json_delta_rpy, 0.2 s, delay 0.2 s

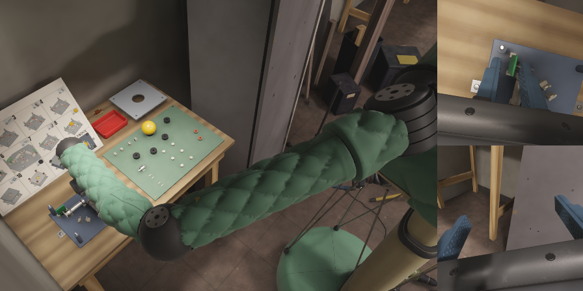R 243 -120 693, 80 58 -14, 59 -73 34, 110. L 660 726 935, -40 -5 -91, -11 99 0, 25. Base. Camera -17 894 1983, 44 -45 -78, -69 -72 3

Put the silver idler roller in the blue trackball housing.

{"right": {"position": {"x": 0.2, "y": -0.3, "z": -0.1}}, "left": {"position": {"x": 14.1, "y": -46.3, "z": 13.4}, "rotation": {"roll": 0.0, "pitch": -1.2, "yaw": 9.5}}}
